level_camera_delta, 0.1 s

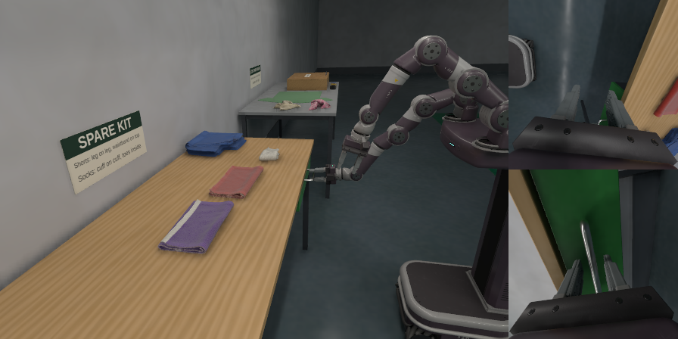R 275 688 1571, -96 10 24, 10 100 -2, 40. L 345 493 1183, -27 96 8, -93 -28 23, 49. Base. Camera 1401, -2 38 93, 100 5 0

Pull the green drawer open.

R500500500500500500460 L500500500 B500500500
